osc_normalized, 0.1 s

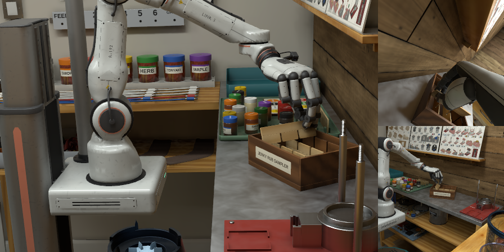R 588 -98 103, 18 -36 -92, 48 -78 40, 0, tips 21 56 176, 32 75 178, 9 75 177, -14 61 80, -31 59 72. Base. Camera 410 -1591 509, -8 96 -26, 100 7 -4

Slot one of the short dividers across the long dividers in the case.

[-0.005, 0.006, -0.007, 0.016, -0.010, 0.000, 1.00, 0.000, 0.000, 0.000, 0.000, 0.000, 0.000, 0.000, 0.000, 0.000, 0.000, 0.000, 0.000, 0.000, 0.000, 0.000, 0.000, 0.000, 0.000]
